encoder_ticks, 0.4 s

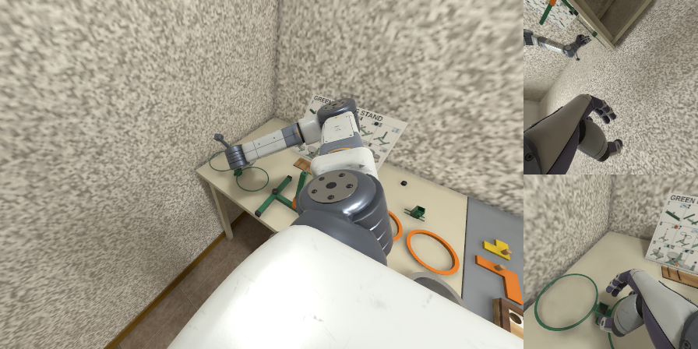R joints 58 76 -88 108 26 -77 155, 504 -510 936, 48 -3 -88, -7 -100 0, 44, tips 15 17 124, 24 76 125, 7 77 125, -10 40 66, -21 39 59. L joints 46 77 -124 116 -106 -74 57, 373 301 970, 98 13 15, -13 99 -1, 38, tips 15 -20 124, 23 -73 126, 6 -73 125, -10 -40 66, -22 -40 59. Torso joints 791. Base. Head -57 47. Camera 94 -67 1502, 37 -57 -74, -84 -54 0
2710,2911,1050,3272,2348,1168,3808,44,15,17,124,24,76,125,7,77,125,-10,40,66,-21,39,59,2572,2929,639,3370,840,1210,2692,38,15,-20,124,23,-73,126,6,-73,125,-10,-40,66,-22,-40,59,791,0,0,2048,1398,2586

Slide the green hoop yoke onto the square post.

2706,2891,1053,3251,2356,1146,3827,44,15,17,124,24,76,125,7,77,125,-10,40,65,-21,39,60,2571,2929,639,3370,840,1210,2691,38,15,-21,124,23,-74,125,6,-74,125,-10,-40,66,-21,-40,59,791,0,0,2048,1398,2586
